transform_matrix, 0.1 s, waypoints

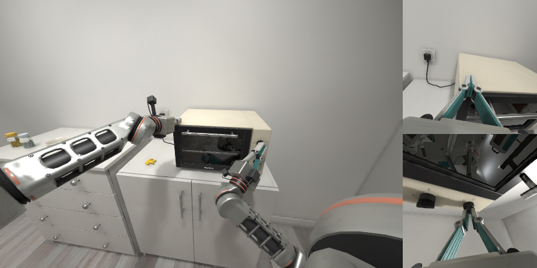R 458 -554 990, 15 -90 42, 44 44 78, 9. L 764 -333 1075, 56 -81 -20, -82 -57 0, 0. Camera 216 -55 1268, 73 -55 -40, -60 -80 0
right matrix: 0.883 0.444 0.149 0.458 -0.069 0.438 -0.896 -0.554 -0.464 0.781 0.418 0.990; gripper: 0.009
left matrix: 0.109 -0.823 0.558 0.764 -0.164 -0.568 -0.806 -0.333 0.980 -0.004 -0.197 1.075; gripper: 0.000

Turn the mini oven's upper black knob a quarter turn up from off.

right matrix: 0.945 0.311 0.102 0.460 -0.003 0.319 -0.948 -0.555 -0.327 0.895 0.302 0.991; gripper: 0.000
left matrix: 0.122 -0.820 0.559 0.765 -0.177 -0.572 -0.801 -0.333 0.977 -0.001 -0.215 1.068
